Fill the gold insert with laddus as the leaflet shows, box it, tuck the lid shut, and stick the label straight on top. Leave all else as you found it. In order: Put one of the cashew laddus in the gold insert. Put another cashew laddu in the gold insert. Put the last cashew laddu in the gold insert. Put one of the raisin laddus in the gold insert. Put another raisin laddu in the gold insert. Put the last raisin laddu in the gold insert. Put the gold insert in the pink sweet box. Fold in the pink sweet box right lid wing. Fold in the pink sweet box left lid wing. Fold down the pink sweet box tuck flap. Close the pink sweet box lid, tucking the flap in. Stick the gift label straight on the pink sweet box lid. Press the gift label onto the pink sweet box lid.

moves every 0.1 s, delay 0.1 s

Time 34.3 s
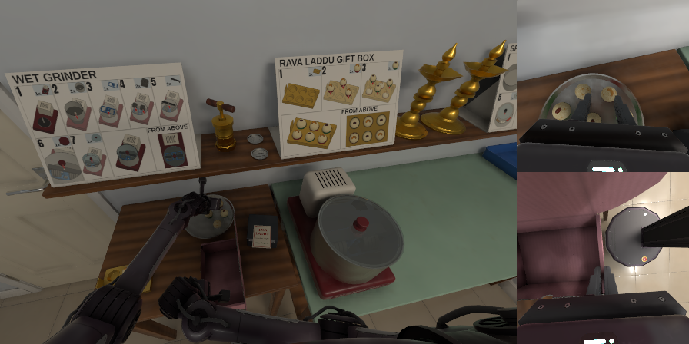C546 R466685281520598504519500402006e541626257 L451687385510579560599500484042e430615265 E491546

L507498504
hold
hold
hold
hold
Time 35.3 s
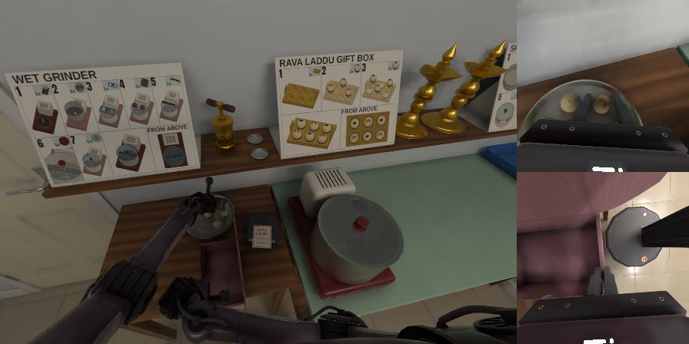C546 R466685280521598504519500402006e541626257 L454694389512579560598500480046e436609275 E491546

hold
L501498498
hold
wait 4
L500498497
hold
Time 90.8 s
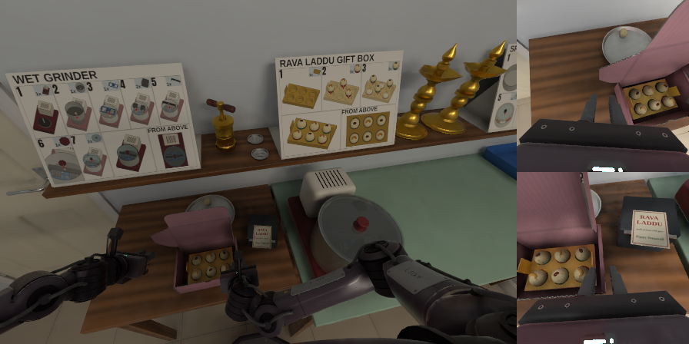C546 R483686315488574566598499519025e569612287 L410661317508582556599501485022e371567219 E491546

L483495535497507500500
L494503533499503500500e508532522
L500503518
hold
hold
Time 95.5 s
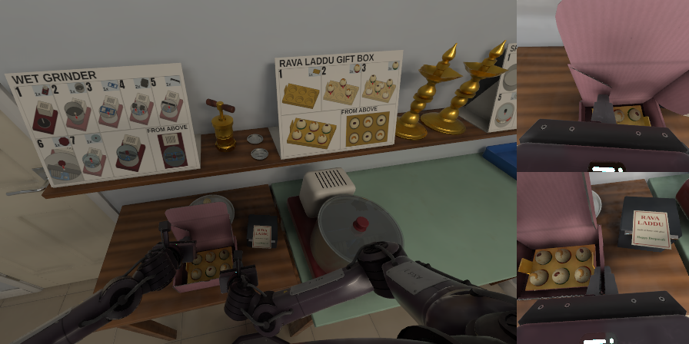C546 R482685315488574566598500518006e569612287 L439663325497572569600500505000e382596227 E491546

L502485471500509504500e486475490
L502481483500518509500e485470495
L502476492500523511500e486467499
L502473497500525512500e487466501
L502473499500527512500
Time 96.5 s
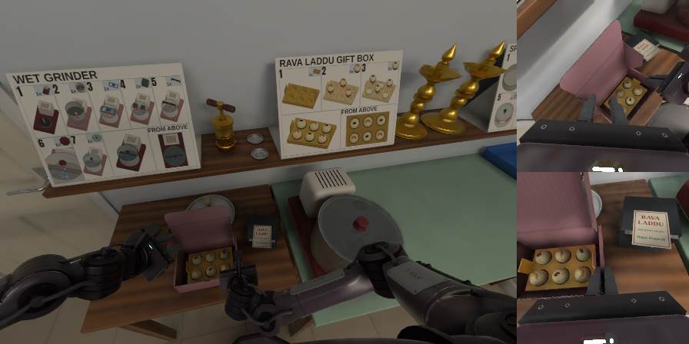C546 R482685316487574566598500519006e569613287 L440638315523576561567533434026e370565222 E491546

L502479518497525511500
L502479530494523510500
L503482539493521509500
L504487541493518508500e519521563
L504493525496511505500
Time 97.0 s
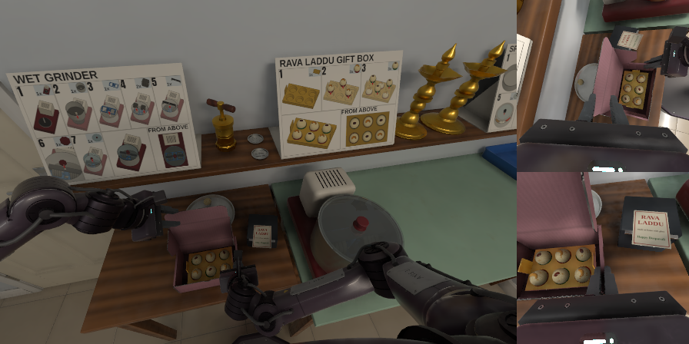C546 R482685316488574566598500519006e569613287 L441627330531585542524536410026e374577239 E491546

L503497507
hold
hold
hold
hold
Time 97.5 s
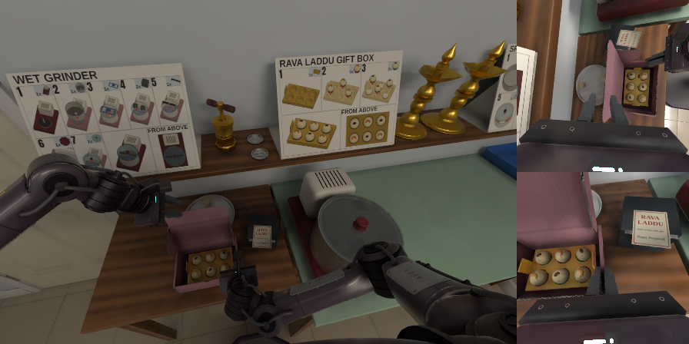C546 R482685316488574566598500519006e569613287 L441626334531587538518534408026e377578249 E491546

L502500501
L502500501
L502499500
hold
hold
hold
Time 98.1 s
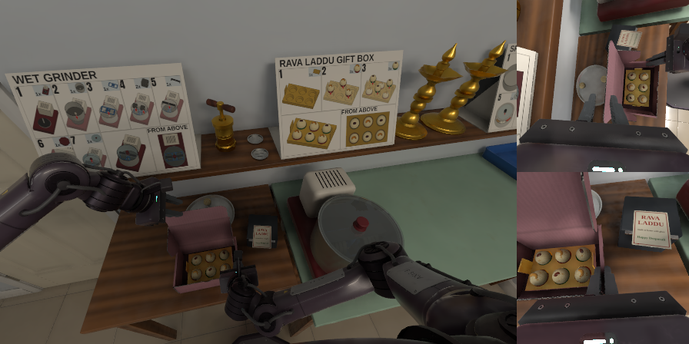C546 R482685315487574566598500519006e569612287 L441627334531587538518534408026e377578249 E491546

L505508501
L508517504
L508520505
L508517505
L505510502
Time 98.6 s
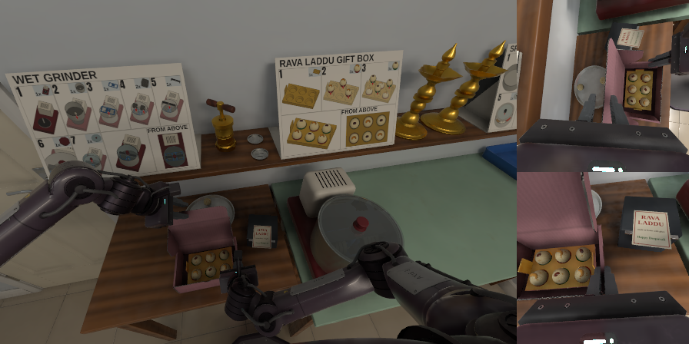C546 R482685315487574566598500519006e569612287 L444634336531587538518534408026e379581251 E491546

L503502500
hold
hold
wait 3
L500498498
hold
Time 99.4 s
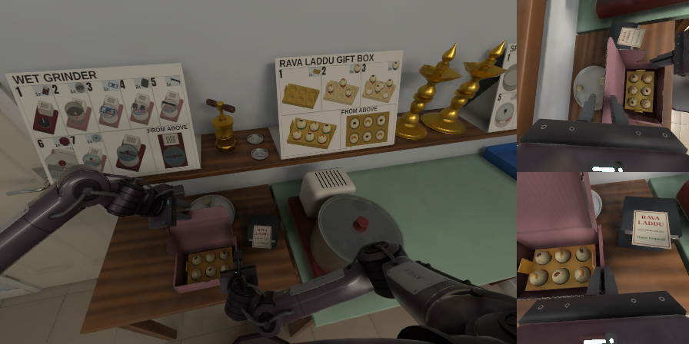C546 R482685315487574566598500519006e569612287 L445636337531587538518534408026e380582251 E491546

hold
hold
L502499499500500500474
hold
hold
L501499499
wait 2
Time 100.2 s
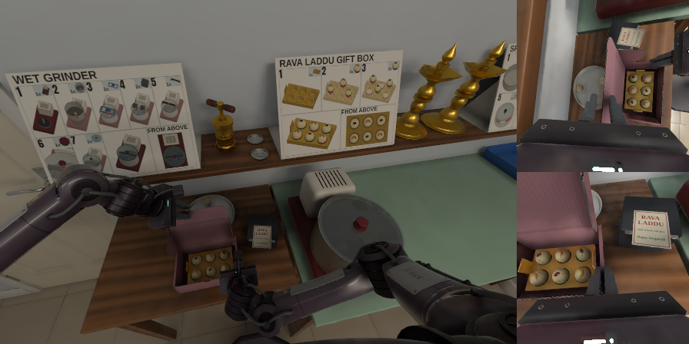C546 R482685315487574566598500519006e569612287 L445635337531587538518534408015e380582251 E491546

hold
hold
L501498499502500501500
L500501491509500502500
L500504482516500503500
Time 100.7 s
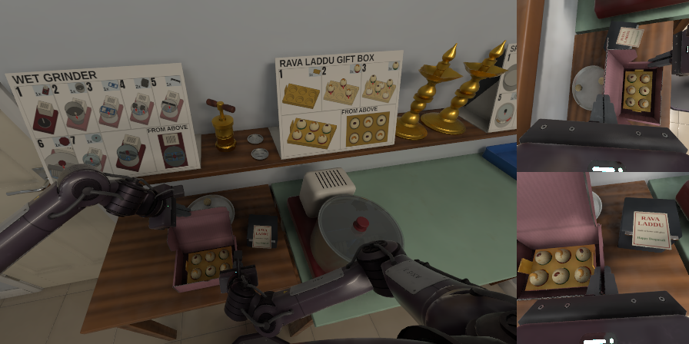C546 R482685316487574566598500519006e569612287 L445636336531587538517534407001e380582251 E491546

L500505483519500504500
R502500497 L499507490518500504500
L499509497517500504500
L500509501517500504500
L500509501517500504500
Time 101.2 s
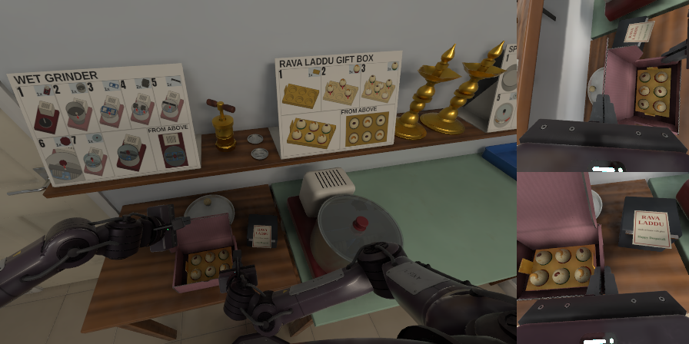C546 R481685316488574566598500519006e569613288 L445638332527572564515563424001e373578233 E491546

L499509500517500504500
L499510500517500503500
L499510500517500503500
L500510500517500504500
L500509498516500504500
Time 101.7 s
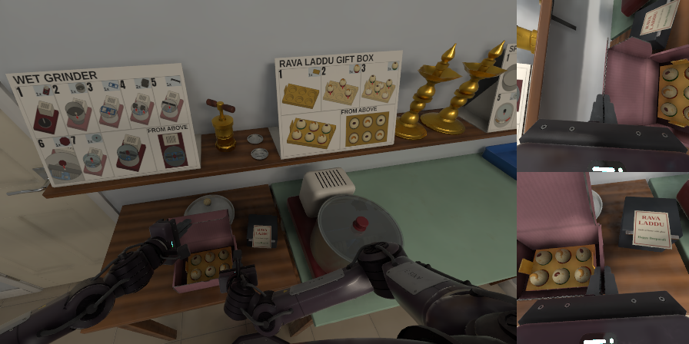C546 R481685316487574566598500519006e569613287 L445642332522548585510586449001e375583225 E491546

L501505489511500503500
L503500479506500502500
L505498472501500501500
L505498470497500500500
L503499480
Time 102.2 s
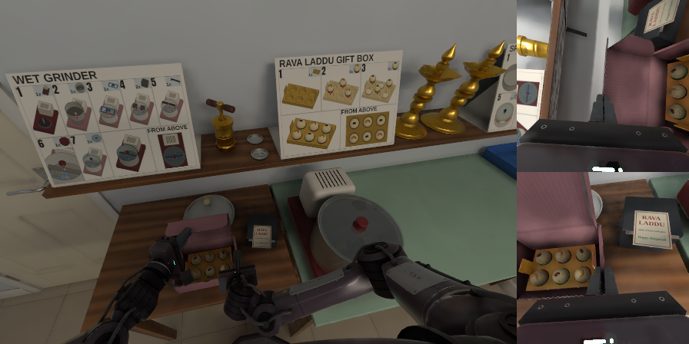C546 R481685316487574565598500519006e569613287 L446644325521532592507594466001e377588220 E491546

hold
hold
hold
hold
L502506490492500499535
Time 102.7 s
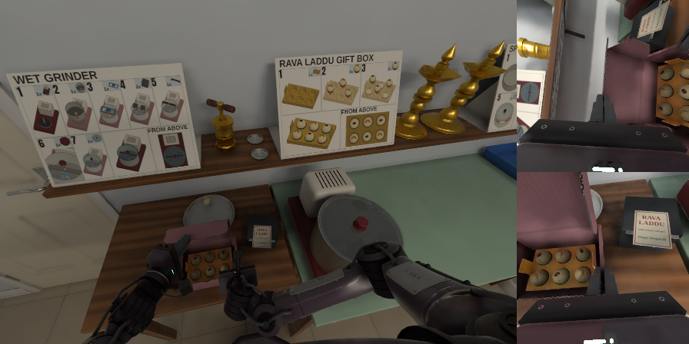C546 R481685316487574566598500519006e569613287 L447643320521534592507593464001e377586219 E491546

L503511482485500498500
L504517477482501497500
L503522477480501497500
L503525485480500497500
L502521496483500497500
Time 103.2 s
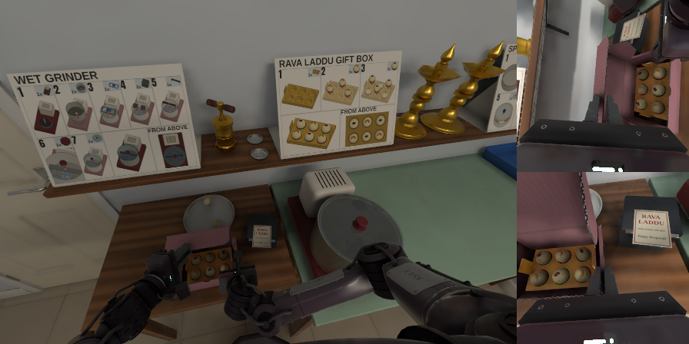C546 R482685316487574566598500519006e569613288 L448648313523552582511582444020e374579219 E491546

L500521505489500498500
L498519513494500500500
L497516518498500500500e504512513
L497513519500500500500e505513511
L499508512e504510506
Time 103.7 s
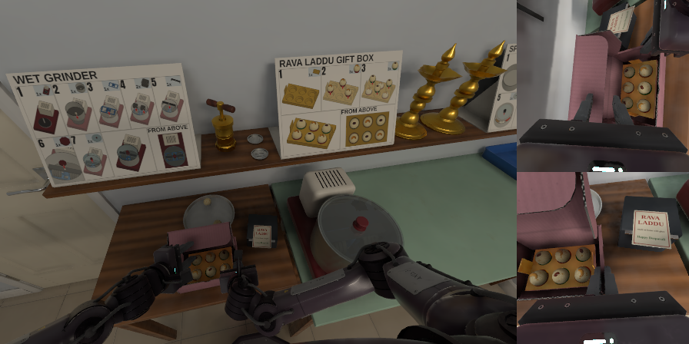C546 R482685316487574566598500519006e569613287 L447658317524565572513571431036e374582223 E491546

L501503502
hold
hold
hold
R501499499500500500518 L504491483500500500510
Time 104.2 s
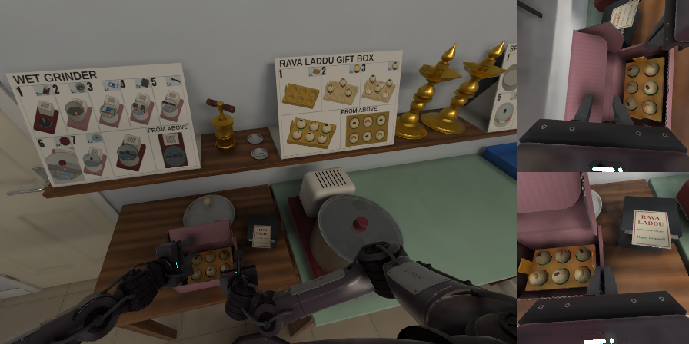C546 R482685316487574566598500519006e569613287 L446660320524565572513572432036e375584225 E491546

L507481468499500500500
L509471469493501499500
L511466479487501497500
L509468491484500496500
L506473500484500497500e497490520
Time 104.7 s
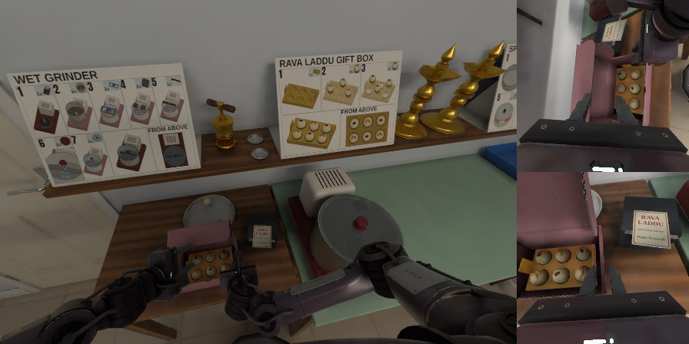C546 R482685316487574566598500519024e569613288 L450649309526571565514564425046e372572222 E491546

R501499499 L503476504483500498500e499500529
R502489492 L503481515481500497500e507516542
R504477482 L503488529479500497500e516527558
R507476483500503504500 L503496540478500497500
R510483489499507510500 L504503545479500496500e528514567
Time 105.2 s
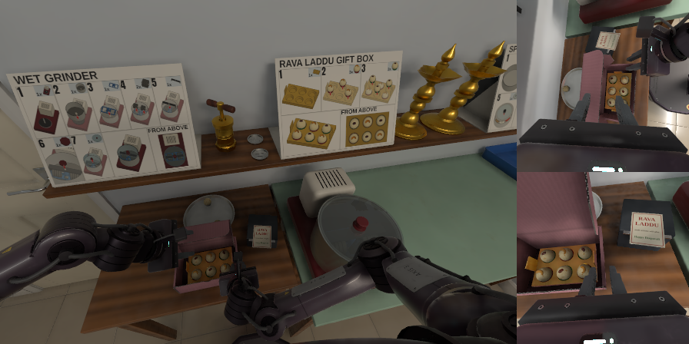C546 R483680312487575565598500519024e569610291 L452638316531587539518535408046e374576240 E491546

R511491496498510515500 L505503532486500498500e520501547
R510497500498512519500 L503500512495500500500
R509500502498513521500 L502498499
R509501502497513521500
R510502505497513521500
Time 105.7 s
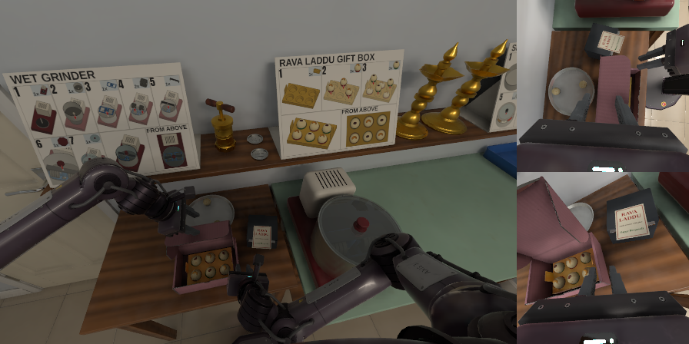C546 R487676309478572566595530500024e577609288 L452639328534592520519514403046e381579258 E491546

R510503507497513522500e523500483
R510503508497513522500e519498487
R510502508497513521500e516499487
R511502506498513521500e514500488
R511502505498513521500e512500489
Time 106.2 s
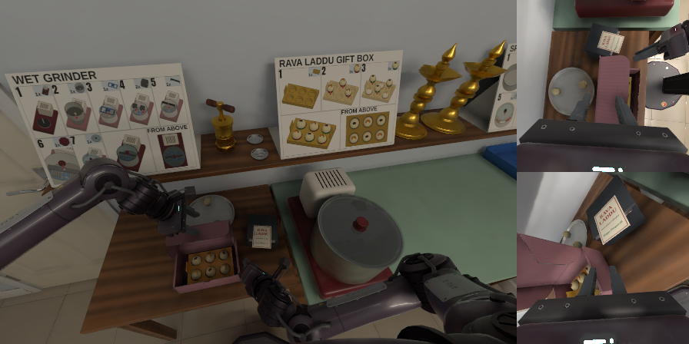C546 R492678314467565569572564474024e589610279 L452640329534592520519514403046e381579259 E491546

R511501506497513522500e510500489
R511502507497513522500e508500490
R511502507497513521500
R511502507497513521500
R511502507497513521500
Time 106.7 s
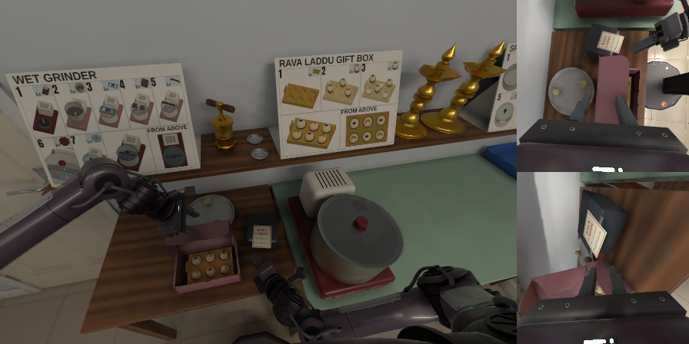C546 R498679318460554575532584456024e594610273 L452639329534592520519514403046e381579259 E491546

R511502507497513521500
R508501504498509515500
hold
hold
hold
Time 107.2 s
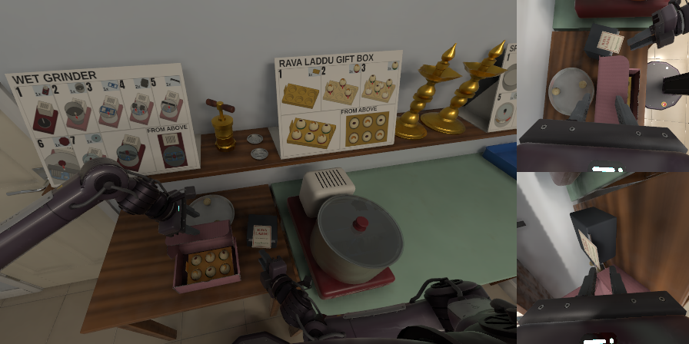C546 R502680321460545580497586450024e595612268 L452639329534592520519514403046e381579259 E491546

hold
hold
R501499499500501500500e498500504
R501499498 L500500498
hold
L500499499
